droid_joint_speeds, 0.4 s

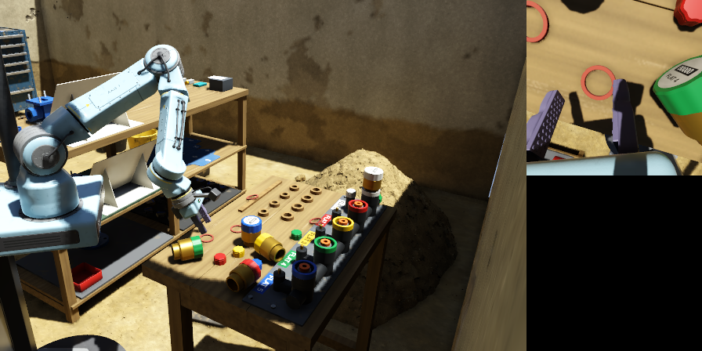R joints -22 58 -58 137 -39 -59 -95, 465 -168 48, 44 -16 -88, -33 -94 1, 51. Torso joints 583. Base. Camera 341 -1201 674, 25 88 -41, 97 -26 3

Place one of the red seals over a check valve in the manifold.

[0.07, 0.18, 0.15, -0.08, 0.22, -0.06, -0.05, 0.29, 0.000, 0.000, 0.000, 0.000]
